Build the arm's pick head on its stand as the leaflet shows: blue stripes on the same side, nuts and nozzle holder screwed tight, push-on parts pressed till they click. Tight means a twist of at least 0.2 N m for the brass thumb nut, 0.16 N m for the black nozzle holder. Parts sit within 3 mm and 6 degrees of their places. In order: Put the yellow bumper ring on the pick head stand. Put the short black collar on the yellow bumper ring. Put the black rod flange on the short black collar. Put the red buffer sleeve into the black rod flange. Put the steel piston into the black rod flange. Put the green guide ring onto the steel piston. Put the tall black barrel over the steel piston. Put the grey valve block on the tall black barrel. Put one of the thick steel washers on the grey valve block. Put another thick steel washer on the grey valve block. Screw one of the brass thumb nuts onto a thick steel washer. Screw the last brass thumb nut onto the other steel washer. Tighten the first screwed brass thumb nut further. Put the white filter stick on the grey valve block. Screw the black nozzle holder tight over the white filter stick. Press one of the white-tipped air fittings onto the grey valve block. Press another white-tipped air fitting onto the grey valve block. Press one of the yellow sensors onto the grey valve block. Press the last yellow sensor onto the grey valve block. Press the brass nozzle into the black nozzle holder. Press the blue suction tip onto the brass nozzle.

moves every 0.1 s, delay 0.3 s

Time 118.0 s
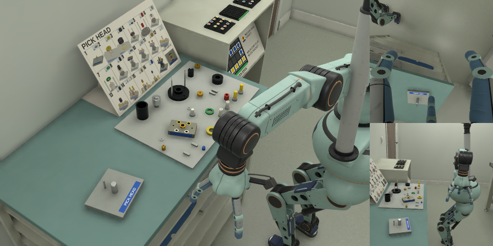C545 R529709386500600500432500427142t500418647i571541647m429541647e588664447

hold
B500501500
B500504500
B499509500
B498514500
B498518500
B498521500
B497524500
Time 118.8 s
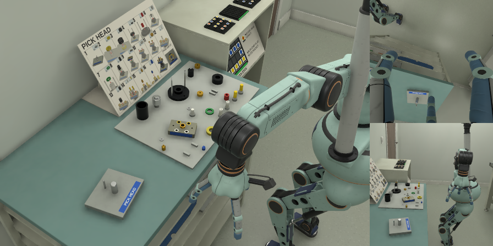C545 R528708385500600500432500427142t500418647i571541647m429541647e587664446

B497528500
B497531500
B497533500
B496535499
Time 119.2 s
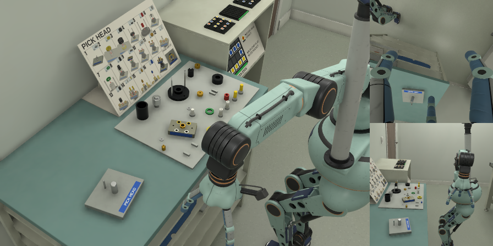C545 R522708378500600500432500427142t500418647i571541647m429541647e582664438

B496536499
B496537500
B496537500
B496537500
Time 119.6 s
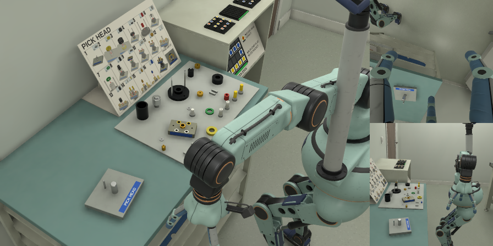C545 R513709366500600500432500427142t500418647i571541647m429541647e573664427

B496537500
B496536500
B496534500
B497531500
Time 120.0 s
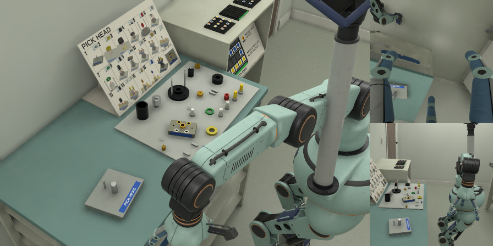C545 R504708353500600500432500427142t500418647i571541647m429541647e563664414

B497529500
B497527500
B498523499
B498520499
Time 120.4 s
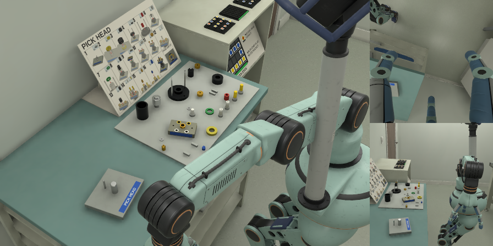C545 R494709340500600500432500427142t500418647i571541647m429541647e552664399

B498515500
B499511500
B500506500
hold
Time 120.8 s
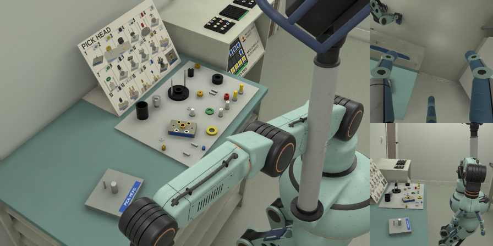C545 R487709332500600500432500427142t500418647i571541647m429541647e547664392

hold
hold
hold
hold
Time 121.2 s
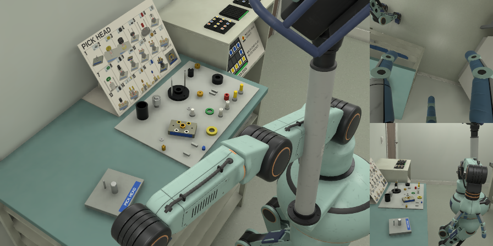C545 R486709330500600500432500427142t500418647i571541647m429541647e546664391

hold
R500500501t500501500i499500500m501500500
R502501507500499500500t500512500i490494500m510494500
R504502515
